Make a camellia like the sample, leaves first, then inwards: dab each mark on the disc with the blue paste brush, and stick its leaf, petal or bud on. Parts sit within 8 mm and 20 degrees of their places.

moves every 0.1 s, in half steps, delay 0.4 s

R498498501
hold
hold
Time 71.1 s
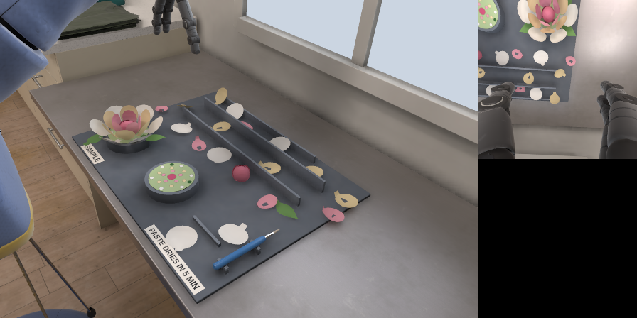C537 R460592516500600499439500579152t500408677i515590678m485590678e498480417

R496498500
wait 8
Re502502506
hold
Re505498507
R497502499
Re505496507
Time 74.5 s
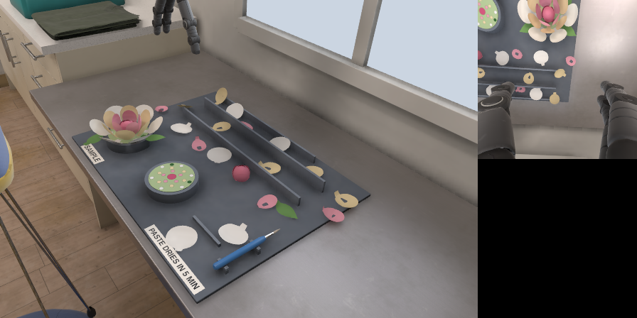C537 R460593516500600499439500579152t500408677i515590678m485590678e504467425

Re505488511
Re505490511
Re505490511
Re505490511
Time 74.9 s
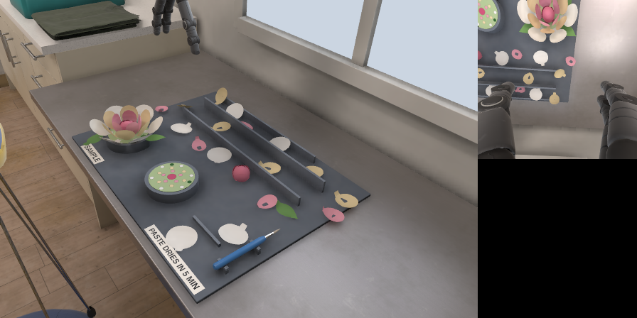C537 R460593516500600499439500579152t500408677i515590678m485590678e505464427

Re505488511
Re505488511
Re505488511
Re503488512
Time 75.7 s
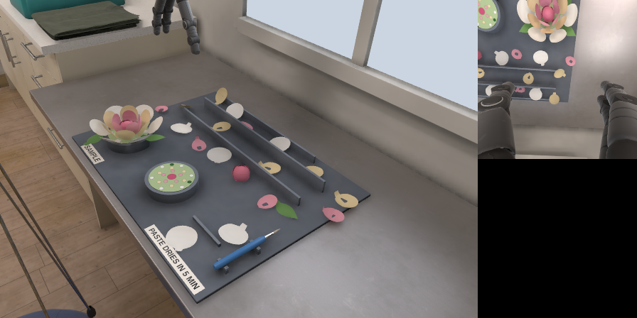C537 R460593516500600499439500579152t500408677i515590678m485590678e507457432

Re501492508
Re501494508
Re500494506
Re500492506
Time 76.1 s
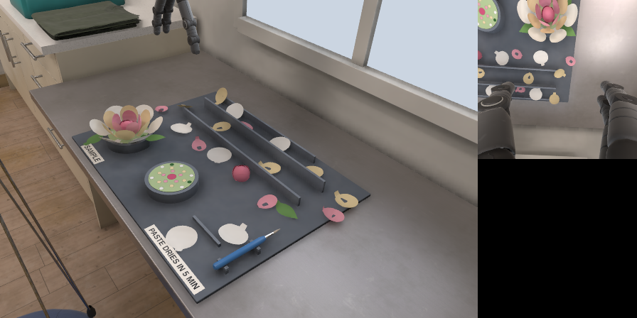C537 R460593516500600499439500579152t500408677i515590678m485590678e507454434

Re500498506
Re500496504
Re500498504
Re500498504
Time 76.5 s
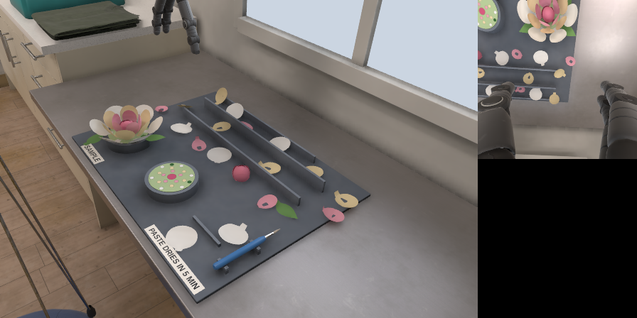C537 R460593516500600499439500579152t500408677i515590678m485590678e507451435

R496494500
Re501500502
hold
R498496501e499500503
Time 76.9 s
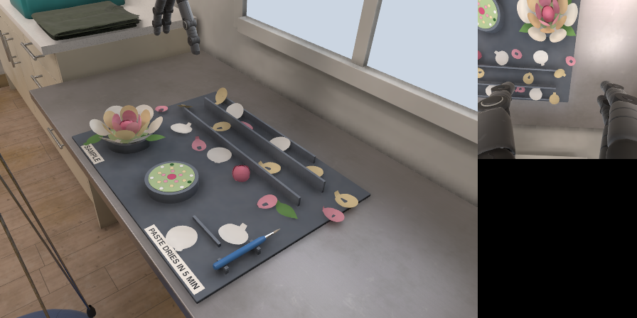C537 R460593516500600499439500579152t500408677i515590678m485590678e507450436

hold
hold
hold
hold
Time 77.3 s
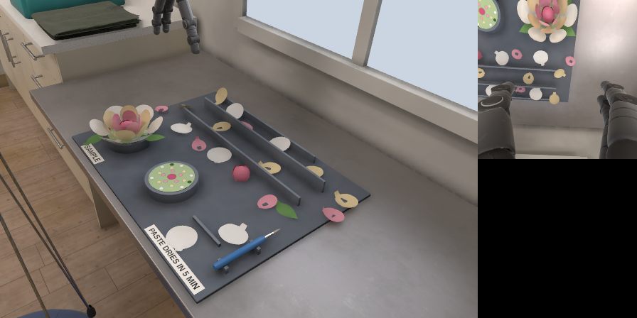C537 R460592516500600499439500579152t500408677i515590678m485590678e507449437

R501498497 B500501501
R507498491500502500500 B500502503
R514498486 B499504506
R520496481500504500500 B499505508
R527496476500506500500 B499506510
R534498471500506500500 B498508513
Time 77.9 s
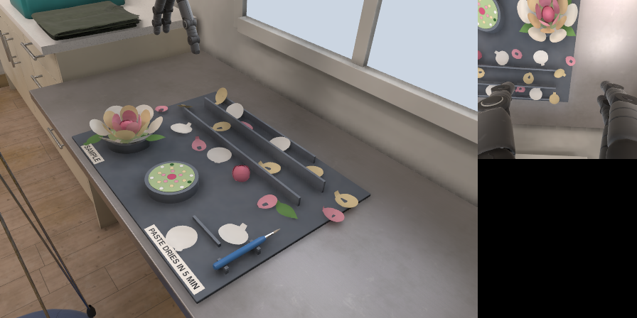C537 R460593516500600499439500579152t500408677i515590678m485590678e507449437

R541498464499506498500e528498467 B498510515
R542498459499506498500e530490462 B498511516
R547496457500506500500 B498511518
R552498453500508500500 B497512520
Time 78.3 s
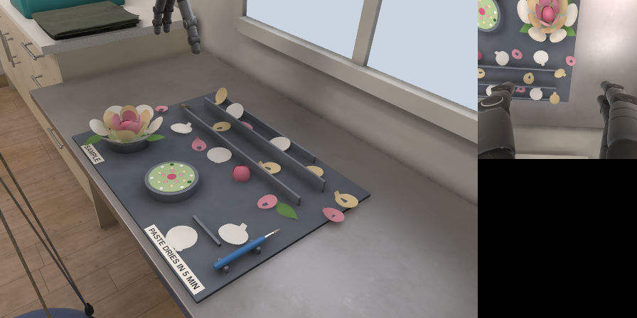C537 R460592516499600500439500580152t500408677i515590678m485590678e508449437

R559496450500508500500 B497514521
R561498447500508500500e538494446 B497515522
R560498445497510499500 B497515523
R563496444497510499500 B497515524
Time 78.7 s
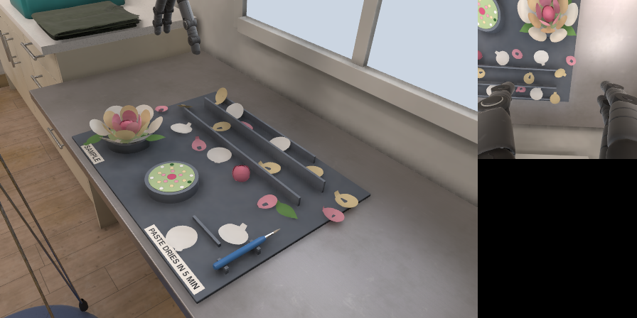C537 R460593516500600500439500580152t500408677i515590678m485590678e509447439

R565496441500510500500 B497515524
R566498440500510500500e547498429 B497516524
R566498440500510500500e539496437 B496516524
R565498443499510498500e540496434 B496515524
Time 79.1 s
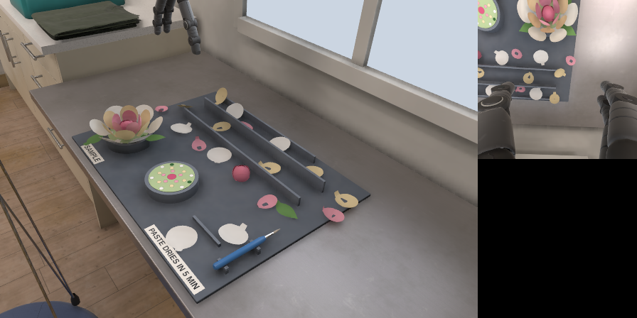C537 R460593516500600500439500579152t500408677i515590678m485590678e509446441

R561498443499508498500e540502434 B497515524
R560498445500508500500e535498438 B497515523
R558498451500508500500e532498441 B497514521
R554496452500508500500 B497513520
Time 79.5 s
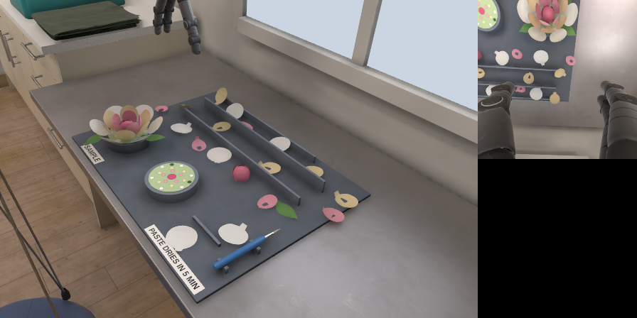C537 R461593516499600500439500580152t500408677i515590678m485590678e510444442

R548496454497508499500 B498512519
R545498458497508499500 B498511518
R539498464500506500500e523500456 B498509515
R535498469500504500500 B498508513
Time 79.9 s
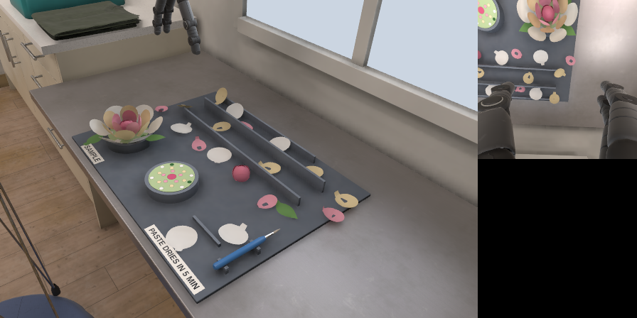C537 R460593516500600500439500579152t500408677i515590678m485590678e509443442

R528496473500504500500 B499507511
R521496478500504500500 B499506509
R515496485 B499504507
R507498491499502498500 B499503504
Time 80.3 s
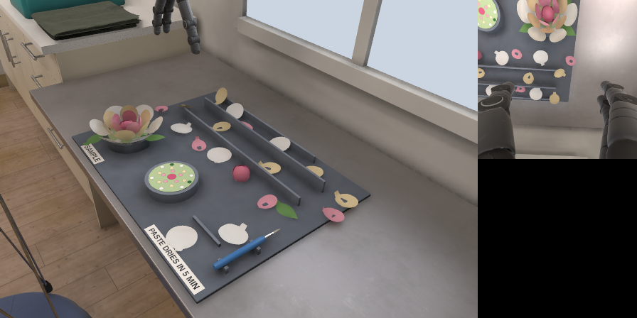C537 R460593516500600499439500579152t500408677i515590678m485590678e509443443

R502498495
hold
hold
hold
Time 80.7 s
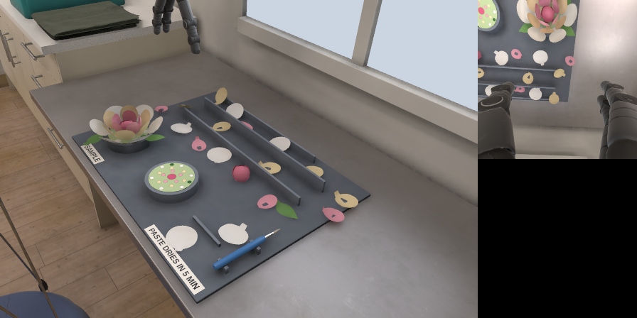C537 R460593516499600500439500579152t500408677i515590678m485590678e508443443

hold
R495498498
R496500495
R497504493501500502500
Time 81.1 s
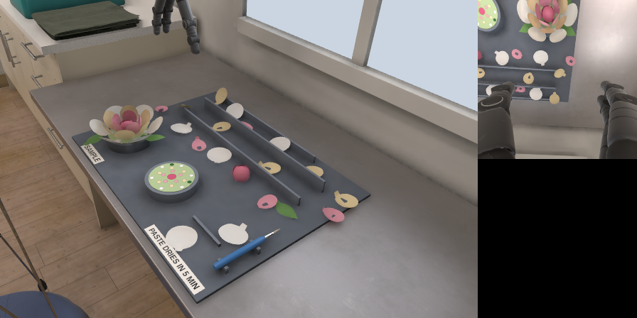C537 R460593516500600499439501579152t500408677i515590678m485590678e508443443

R499506492502500504500e511522485
R497510488502498504500e515526479
R498512486502498504500e516528476
R497514482500500504500e516532476
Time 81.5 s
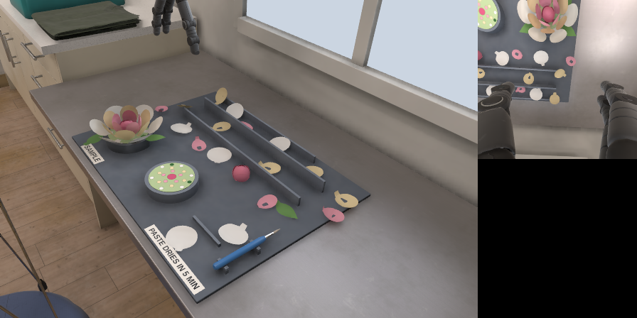C537 R460593516500600499439500579152t500408677i515590678m485590678e508443443

R497516482500500506500e518534471
R497520477502498506500e522538463
R500522474502498506500e525540455
R501522471503500507500e523542452
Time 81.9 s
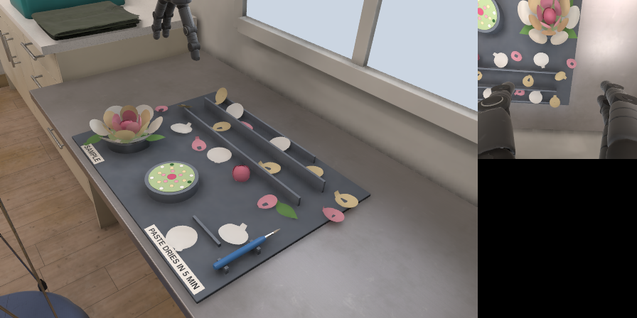C537 R460596513497600500438498579152t500408677i515590678m485590678e511447439

R502524469503500507500e524544447
R503526464503500507500e521546446
R505526464503500507500e520550442
R508528460503500507500e522550433
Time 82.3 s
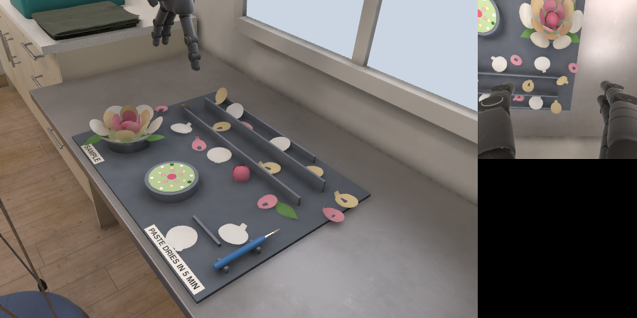C537 R460601508492600501438494578152t500408677i515590678m485590678e515454432

R510526455503500507500e519548430
R511528452503500507500
R511530448502500506500
R513526447504502505500e514552412
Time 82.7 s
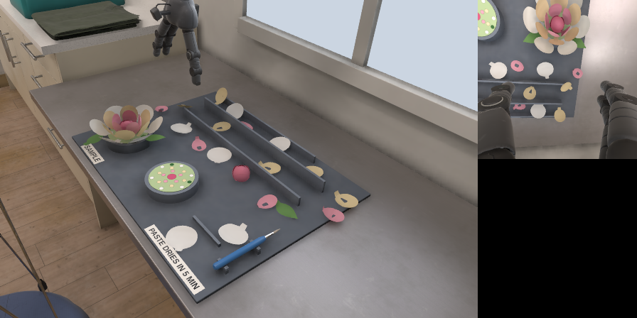C537 R461607501487599503438489578152t500408677i515590678m485590678e519463421

R516528444504502505500e512560402
R519530436503502503500e507552406
R521528435503502503500e504536410
R522526433503502503500e501532407
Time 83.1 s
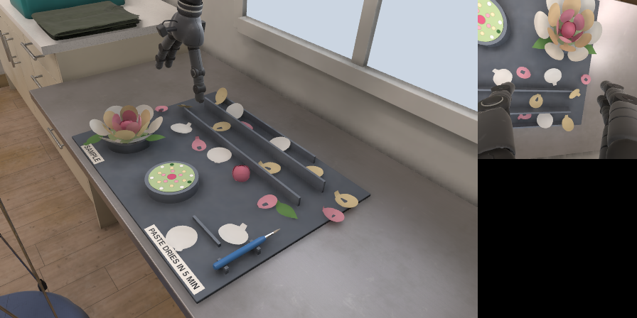C537 R464613491482598505439485578152t500408677i515590678m485590678e523471407

R526522431e499528401
R526524427502502499500e495526407
R529522423502502499500e491522404
R530518421502502499500e489514403
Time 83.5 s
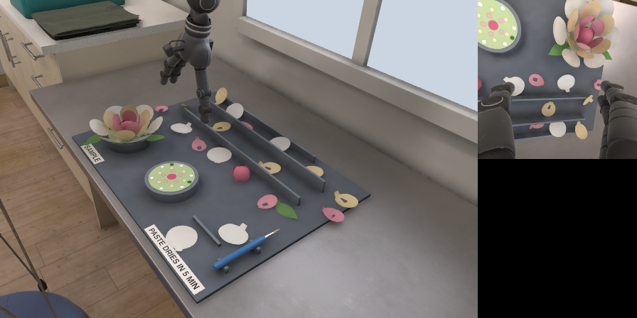C537 R469620478479597508441481578152t500408677i515590678m485590678e525481388

R531516416501502497500e485510405
R531514416500502496500e484502407
R532512414500502496500e480500409
R532510414500502494500e479496411
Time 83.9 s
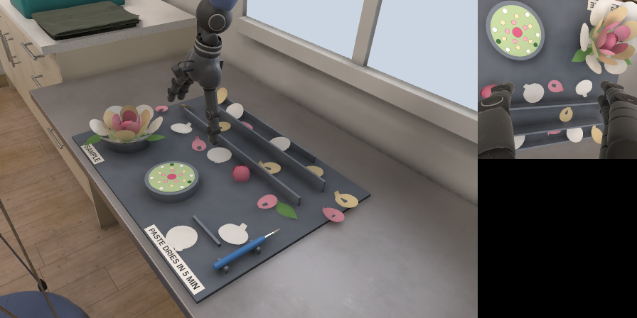C537 R476625462479597509442480579152t500408677i515590678m485590678e524487368

R532506414500502494500e477490417
R532502415498500494500e476488419
R532502414497500493500
R530500414497500493500
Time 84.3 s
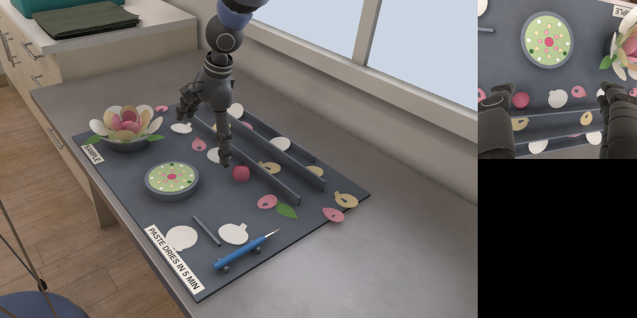C537 R483628444481598510442481579152t500408677i515590678m485590678e521487348

R530494419497500493500
R528492420495500493500
R527492422495500493500
R525490425495500493500
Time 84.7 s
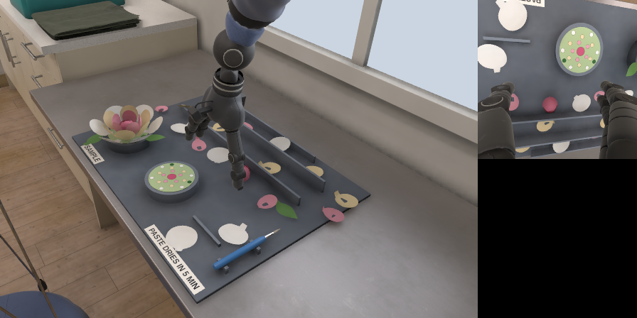C537 R491629426486599509442484580152t500408677i515590678m485590678e516485331

R523488430495500493500
R521486435495498493500
R518486439495498493500
R517486446495500493500
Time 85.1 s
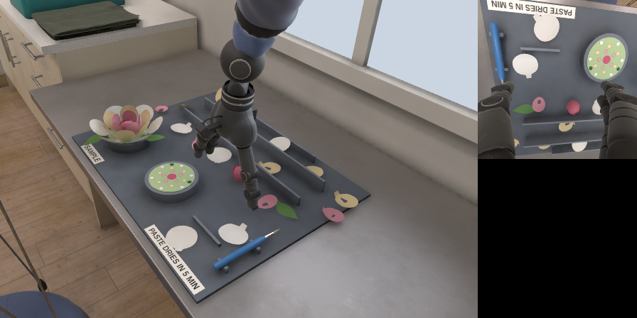C537 R497629411490599507441488580152t500408677i515590678m485590678e511479318

R515486451495500493500
R514486455496498495500
R511488463497498497500
R509488468497500497500
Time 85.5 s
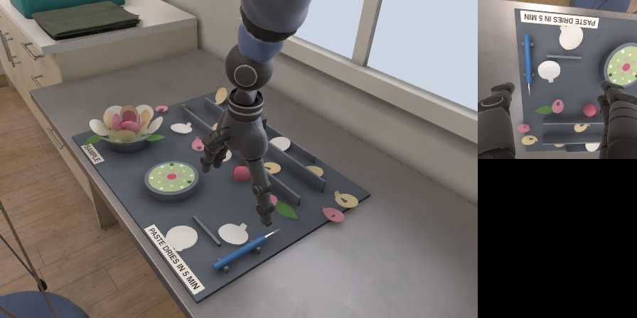C537 R502626397495600504440494580152t500408677i515590678m485590678e506474308

R507490475498500496500
R503492481498500496500
R501494487
hold
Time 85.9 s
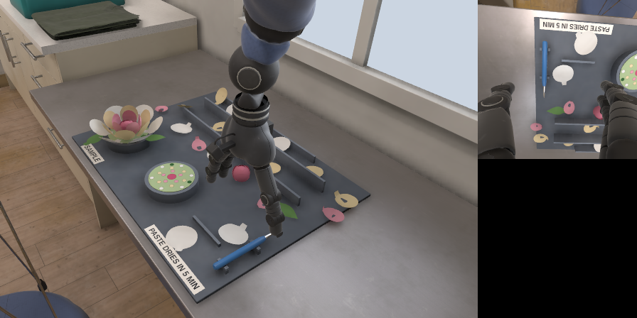C537 R506624387498600501439498579152t500408677i515590678m485590678e502470302

hold
R498496501
hold
hold
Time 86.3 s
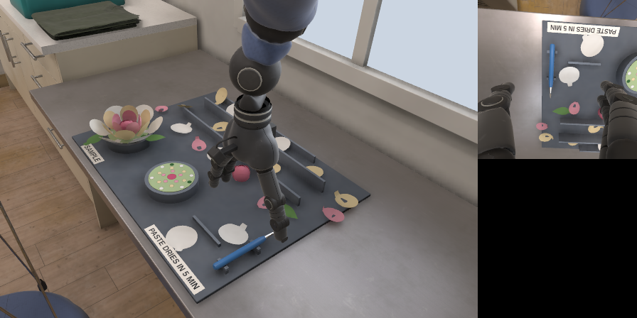C537 R507623383500600500439500579152t500408677i515590678m485590678e501468299

hold
hold
R496494500
R494494500
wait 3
R497500497t500504500i500497500m500497500
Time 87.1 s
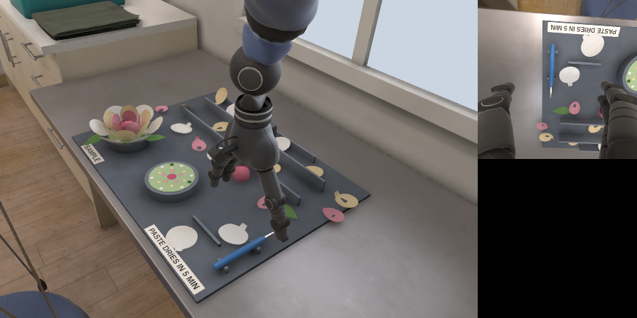C537 R507623383500600500439500579152t500408677i515590678m485590678e500468299

R496504495t500506503i500495502m500495502
R497508493500498500500t500502500i500497500m500497500
R497510493t500507499i500492499m500492499
R496512491t500508498i500491499m500491499
R496512491t500509499i500490499m500490499
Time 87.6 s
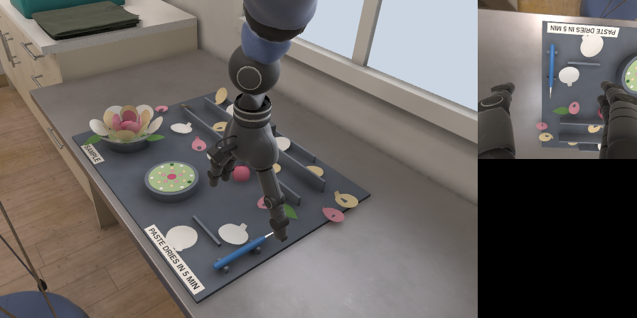C537 R507623383500600500439500579152t500408677i515590678m485590678e500468299

R496514491t500508500i500491500m500491500
R494514491t500507500i500493500m500493500
R495514493t500506500
R497512493t500506500i500492500m500492500
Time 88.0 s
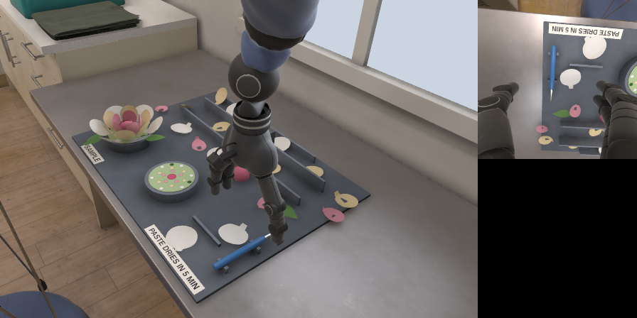C537 R507625382500600500438500579139t500418677i515580678m485580678e501468300

R497512493t500507500i500490500m500490500
R495512493t500508500i500489500m500489500
R495514493t500508500i500490500m500490500
R497514493499498498500t500507500i500493500m500493500
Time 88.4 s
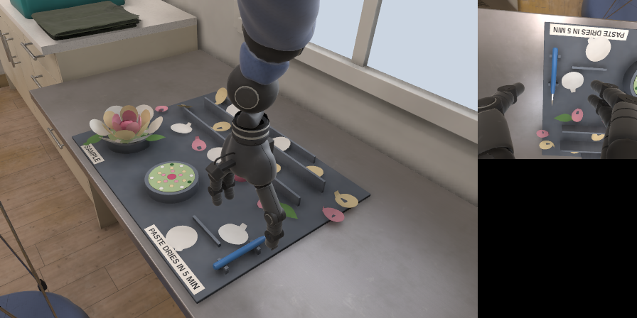C537 R506629380500600500438500579122t500426677i515571678m485571678e501469300

R497514493t500506500i500495500m500495500
R495512493t500507500i500492500m500492500
R495512493t500508500i500490500m500490500
R495512493t500509500i500492500m500492500
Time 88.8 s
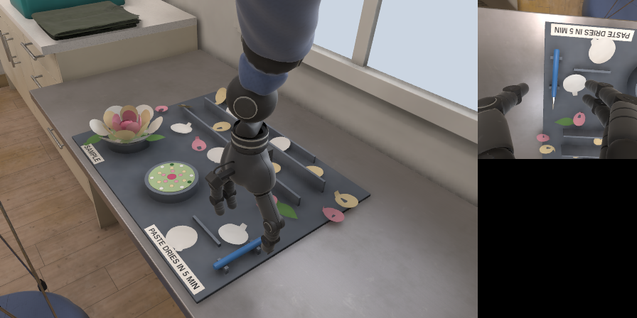C537 R506632379500600500438500579101t500436677i515559678m485559678e502469301

R498514494t500508500i500495500m500495500
R498514494t500511500i500492500m500492500
R497512493t500511500i500489500m500489500
R495508493t500512500i500488500m500488500
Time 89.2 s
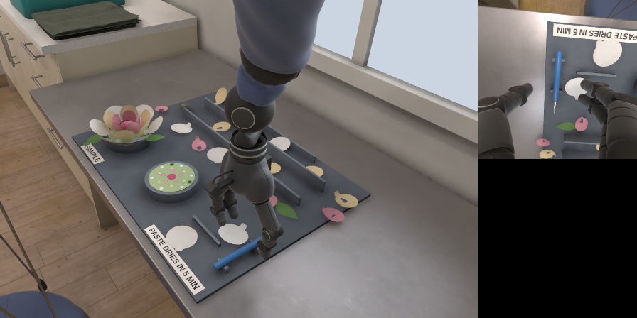C537 R506636377500600500438500578083t500444677i515550678m485550678e502470302

R496506495i500493500m500493500
R497504497t500508498i500494499m500494499
Rt500504500i500497500m500497500
Rt500505500i500495500m500495500
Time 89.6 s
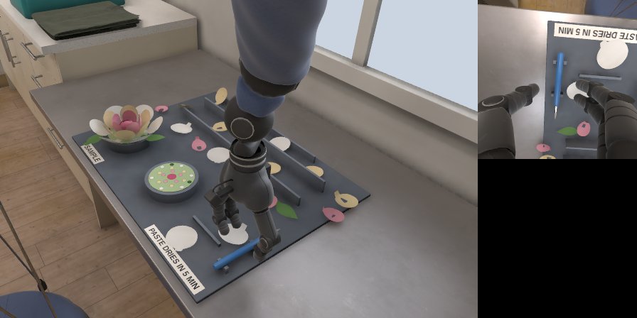C537 R506639376500600500438500578062t500456677i515541678m485541678e503471303

Rt500504500i500495500m500495500
Rt500505500i500495500m500495500
Rt500503499i500498499m500498499
Rt500512497i500491498m500491498
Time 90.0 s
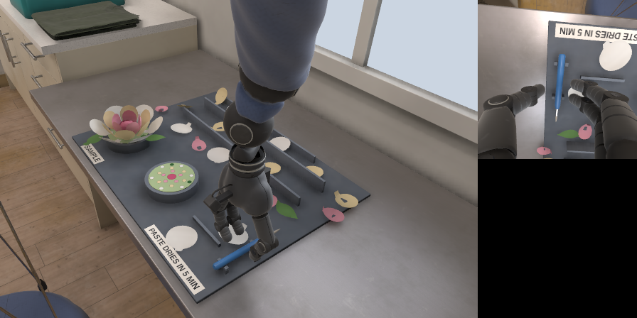C537 R506641375500600500438500578044t500466676i515533678m485533678e503472304

Rt500502500i500498500m500498500
Rt500506499i500495499m500495499
Rt500496502i500502501m500502501
hold
